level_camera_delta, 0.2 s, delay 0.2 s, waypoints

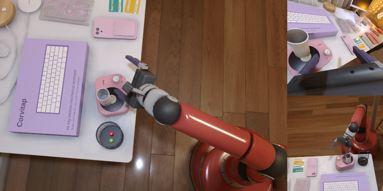R -59 886 289, -56 54 62, 33 -54 77, 110. Camera 996, 1 97 24, 100 -1 0

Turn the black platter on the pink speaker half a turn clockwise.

R502503499500500500501
